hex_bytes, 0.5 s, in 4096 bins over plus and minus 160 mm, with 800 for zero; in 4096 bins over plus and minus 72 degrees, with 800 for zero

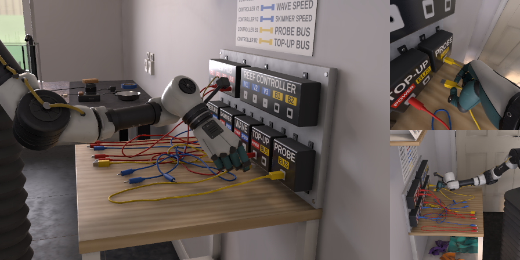R 111 322 857, 44 88 20, 42 0 -91, 4, tips 18 33 107, 18 59 109, 6 45 63, -10 42 56, -22 42 51. Base. Camera 373, 0 26 97, 100 -1 0

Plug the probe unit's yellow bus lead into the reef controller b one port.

8A98335BC7E081683BFFF800800800800800800800800800800800800800800800800800800
